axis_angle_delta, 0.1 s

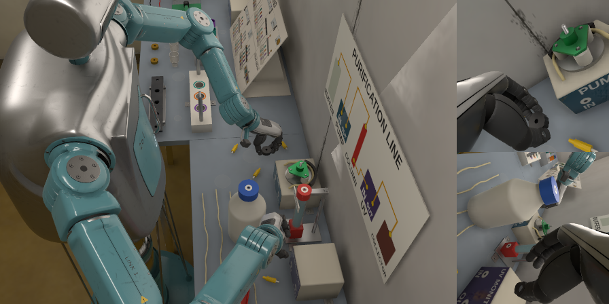R 430 -202 179, 47 -4 -88, 8 100 0, 36, tips 15 21 125, 21 72 126, 4 71 125. L 450 172 83, 0 -1 -100, -96 -27 0, 22, tips 15 -24 124, 22 -62 126, 4 -61 125. Base. Camera 252 -710 1146, 6 64 -77, 100 -8 1

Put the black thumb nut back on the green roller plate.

right position: 0.0 0.0 0.0; thumb: 0.0 0.0 0.0; index: 0.0 0.0 0.0; middle: 0.0 0.0 0.0
left position: 1.6 -1.9 2.6; rotation: 0.05 0.00 1.00 9.5; gripper: 0.7; thumb: 0.1 -1.4 -0.3; index: -0.1 1.1 -0.3; middle: 0.0 0.4 -0.1
